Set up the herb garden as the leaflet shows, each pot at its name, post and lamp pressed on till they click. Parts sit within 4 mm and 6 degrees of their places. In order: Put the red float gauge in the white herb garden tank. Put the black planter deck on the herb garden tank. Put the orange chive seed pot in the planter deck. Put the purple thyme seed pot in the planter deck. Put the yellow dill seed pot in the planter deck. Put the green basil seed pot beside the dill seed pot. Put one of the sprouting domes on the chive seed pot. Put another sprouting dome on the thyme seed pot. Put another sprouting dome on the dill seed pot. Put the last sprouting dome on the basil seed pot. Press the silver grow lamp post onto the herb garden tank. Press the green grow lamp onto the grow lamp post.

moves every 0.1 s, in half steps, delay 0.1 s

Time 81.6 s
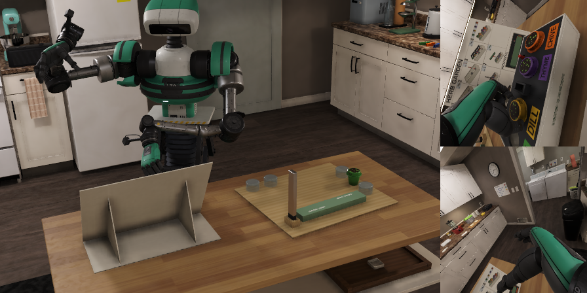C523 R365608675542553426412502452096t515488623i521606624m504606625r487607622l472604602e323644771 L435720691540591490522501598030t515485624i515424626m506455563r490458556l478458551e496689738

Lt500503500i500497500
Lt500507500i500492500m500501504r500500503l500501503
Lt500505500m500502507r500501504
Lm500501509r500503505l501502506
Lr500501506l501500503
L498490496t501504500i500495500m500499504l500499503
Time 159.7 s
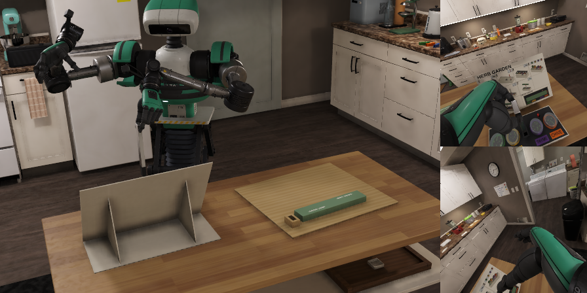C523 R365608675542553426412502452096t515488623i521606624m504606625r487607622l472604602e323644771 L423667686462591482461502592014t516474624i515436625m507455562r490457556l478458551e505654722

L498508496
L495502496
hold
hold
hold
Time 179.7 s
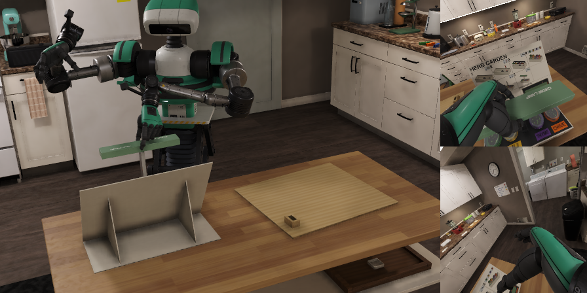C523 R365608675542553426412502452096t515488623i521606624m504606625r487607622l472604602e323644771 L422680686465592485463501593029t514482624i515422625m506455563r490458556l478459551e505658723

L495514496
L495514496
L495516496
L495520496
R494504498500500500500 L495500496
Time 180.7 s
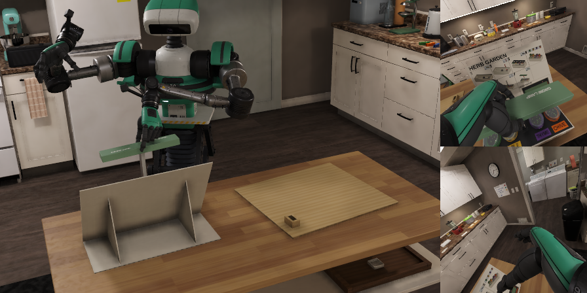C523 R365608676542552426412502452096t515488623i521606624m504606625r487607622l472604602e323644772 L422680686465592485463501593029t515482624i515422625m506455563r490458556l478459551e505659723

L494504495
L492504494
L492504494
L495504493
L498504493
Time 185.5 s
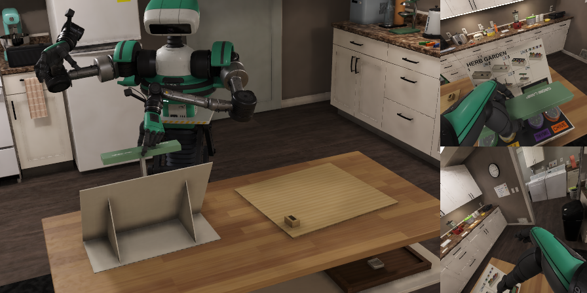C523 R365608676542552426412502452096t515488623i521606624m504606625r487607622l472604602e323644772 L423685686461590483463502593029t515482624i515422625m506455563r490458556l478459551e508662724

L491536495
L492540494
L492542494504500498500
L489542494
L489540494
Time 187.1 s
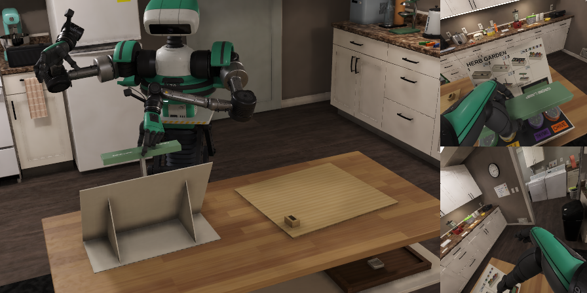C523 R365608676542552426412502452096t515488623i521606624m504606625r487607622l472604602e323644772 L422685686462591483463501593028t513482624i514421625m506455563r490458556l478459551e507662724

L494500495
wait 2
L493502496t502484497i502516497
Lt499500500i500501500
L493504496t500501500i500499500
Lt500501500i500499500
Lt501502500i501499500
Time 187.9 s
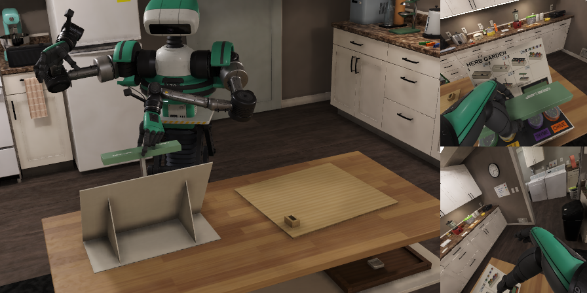C523 R365608676542552426412502452096t515488623i521606624m504606625r487607622l472604602e323644772 L422685686461591483463501593032t512484624i513418625m506455563r490458556l478459551e507662724

Lt501503500i501498500
L495504493t501510500i501493500m500501504r500500503l500501502
Lt501510500i501490500m500502507r500501504l501502505
Lt501507500i500494500m500502508r500503504
Lt501503500i501500500m500500506r500501505l500501502
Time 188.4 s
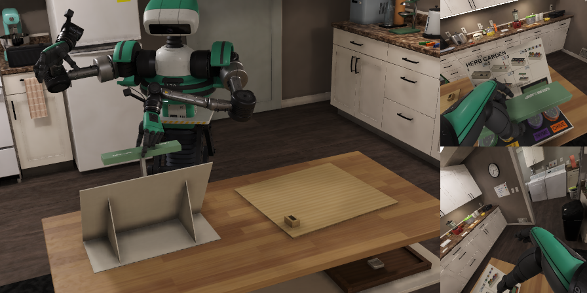C523 R365608676542552426412502452096t515488623i521606624m504606625r487607622l472604602e323644772 L422685686461591484463501593045t514493624i515409625m506457569r490459560l479461555e507662724

Li500504500m500499504r500501505l500500502
Lt501500500i500503500m500499503
hold
L497504495r500500502l500500502
Lr500500501
hold
L497504495l501500501
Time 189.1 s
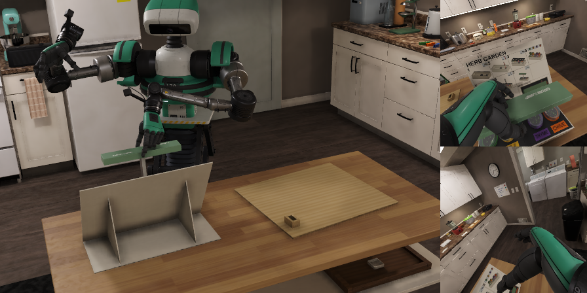C523 R365608676542552426412502452096t515488623i521606624m504606625r487607622l472604602e323644772 L422685686461591484463501593045t515494624i515412625m506456574r490460566l479461559e507662724

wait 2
L495480496
L499454502
L513436519
L528438541e568476509
L544446563e584474515
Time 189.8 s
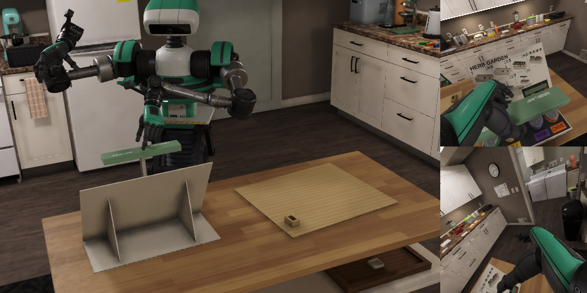C523 R364608676542552426412502452096t515488623i521606624m504606625r487607622l472604602e323644772 L425675689461591484463501593045t515494624i515412625m506456574r490460566l479461559e509658723

L554456576e598458519
L560468581e609442525
L557478578e611432532
L548490568e602444537
L535498552e589456540
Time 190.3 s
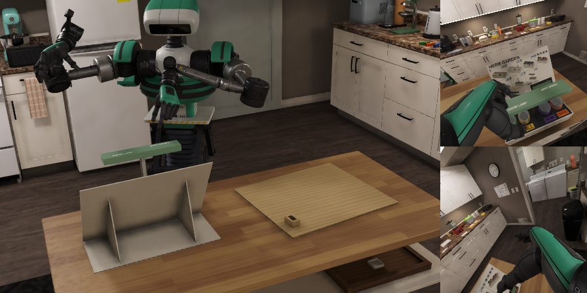C523 R365608676542552426412502452096t515488623i521606624m504606625r487607622l472604602e323644772 L439665709461590482463502593045t515494624i515412625m506456574r490460566l479461559e523644725

L518504528e572478536
Le560490531
hold
L494502495
hold
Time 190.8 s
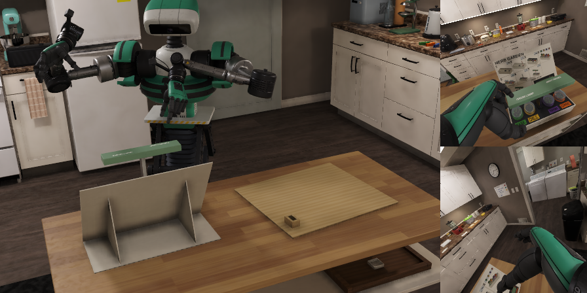C523 R365608676542552426412502452096t515488623i521606624m504606625r487607622l472604602e323644772 L443665714461591483463501593045t515494624i515412625m506456574r490460566l479461559e526641726

hold
hold
L494500498
hold
hold
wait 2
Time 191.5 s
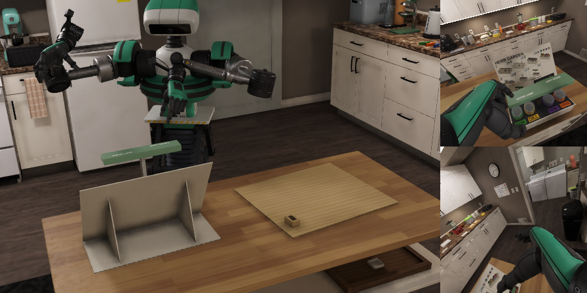C523 R365608676542552426412502452096t515488623i521606624m504606625r487607622l472604602e323644772 L443665715461591484463501593045t515494624i515412625m506456574r490460566l479461559e526641726

hold
hold
hold
hold
hold
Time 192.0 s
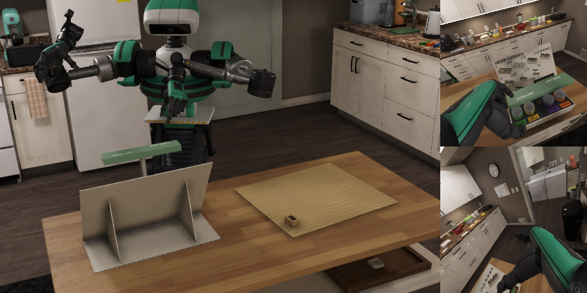C523 R365608676542552426412502452096t515488623i521606624m504606625r487607622l472604602e323644772 L443665715461591484463501593045t515494624i515412625m506456574r490460566l479461559e526641726

hold
hold
hold
hold
hold
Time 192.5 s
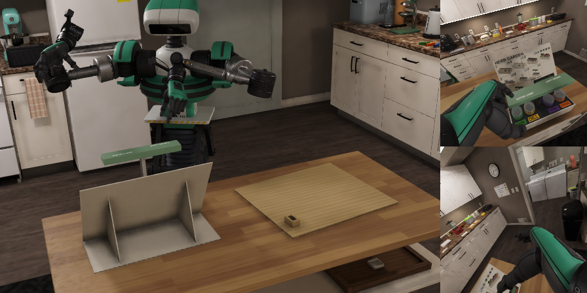C523 R365608676542552426412502452096t515488623i521606624m504606625r487607622l472604602e323644772 L443665715461591484463501593045t515494624i515412625m506456574r490460566l479461559e526641726

done
